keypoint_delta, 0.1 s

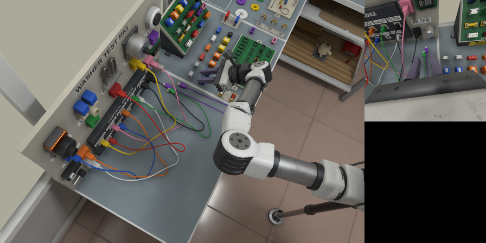R 158 941 581, -78 57 25, 31 0 95, 26. Camera 1095, 8 92 39, 100 -9 0

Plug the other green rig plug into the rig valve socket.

R467532499502501510506500509
